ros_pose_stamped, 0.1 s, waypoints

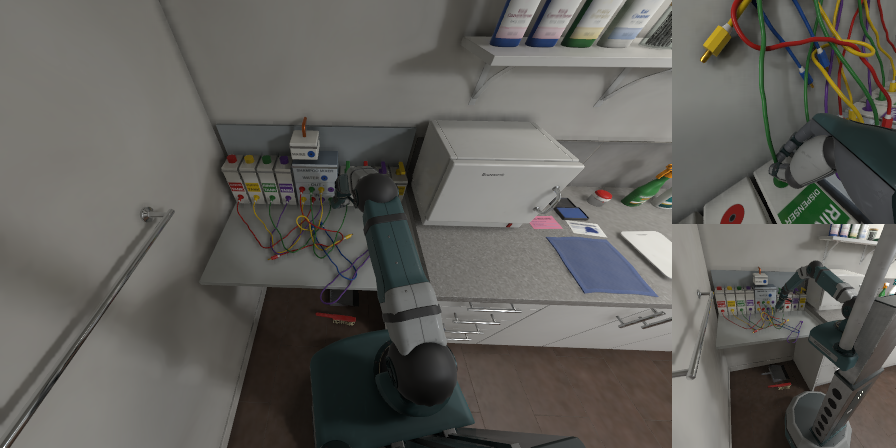R 774 -19 908, 49 -58 -65, 16 79 -59, 0, tips 17 39 124, 18 56 125, 7 45 63. Base. Head -10 49. Camera 11 162 1661, 65 -11 -76, -17 -99 0
pose: {position: {x: 0.7740, y: -0.0191, z: 0.9076}, orientation: {x: -0.008, y: 0.908, z: -0.324, w: 0.267}}
gripper: {position: 0.0000}
thumb: {thumb_x: 0.0174, thumb_y: 0.0386, thumb_z: 0.1239}
index: {index_x: 0.0184, index_y: 0.0560, index_z: 0.1248}
middle: {middle_x: 0.0067, middle_y: 0.0451, middle_z: 0.0625}
base: {forward: 0.0000, left: 0.0000, turn_left: 0.000}
head: {pan: -0.169, tilt: 0.861}

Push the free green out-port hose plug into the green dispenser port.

pose: {position: {x: 0.7884, y: -0.0234, z: 0.9092}, orientation: {x: -0.010, y: 0.905, z: -0.322, w: 0.278}}
thumb: {thumb_x: 0.0184, thumb_y: 0.0652, thumb_z: 0.1119}
index: {index_x: 0.0214, index_y: 0.0299, index_z: 0.1118}
middle: {middle_x: 0.0066, middle_y: 0.0451, middle_z: 0.0629}
base: {forward: 0.0002, left: 0.0000, turn_left: -0.001}
head: {pan: -0.171, tilt: 0.861}
